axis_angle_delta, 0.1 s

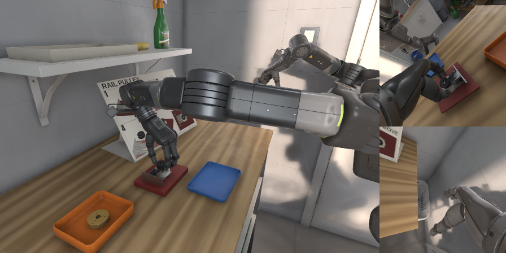R 566 -85 184, 0 0 -100, 100 0 0, 96, tips 15 -12 123, 21 106 124, 4 106 125, -13 107 122, -28 104 102. L 434 522 61, -1 0 -100, 91 41 -1, 39, tips 16 -20 124, 24 -74 126, 6 -74 126, -10 -40 64, -22 -39 58. Base. Camera -93 742 419, 79 -48 -39, -52 -86 0

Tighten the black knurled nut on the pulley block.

right position: 0.0 0.0 0.0
left position: 0.0 0.0 0.7; gripper: 4.6; thumb: -0.1 0.6 0.1; index: 0.0 -0.6 0.0; middle: 0.0 -0.5 0.0; ring: 0.0 0.0 0.2; little: 0.0 0.0 0.1
base: 0.0 0.0 0.0
